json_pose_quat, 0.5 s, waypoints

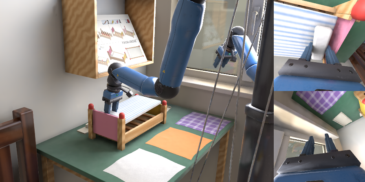R 483 -274 1089, 57 -8 -82, 13 99 0, 38. L 495 360 884, 12 8 -99, -50 87 1, 45. Base. Camera -739 779 1399, 87 -39 -29, -41 -91 2
{"right": {"position": [0.483, -0.274, 1.089], "rotation": [0.301, 0.064, 0.951, -0.020], "gripper": 0.038}, "left": {"position": [0.495, 0.360, 0.884], "rotation": [0.071, -0.259, 0.963, 0.024], "gripper": 0.045}, "base": [0.000, 0.000, 0.000]}

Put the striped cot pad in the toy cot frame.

{"left": {"position": [0.495, 0.359, 0.874], "rotation": [0.065, -0.257, 0.963, 0.045], "gripper": 0.035}}
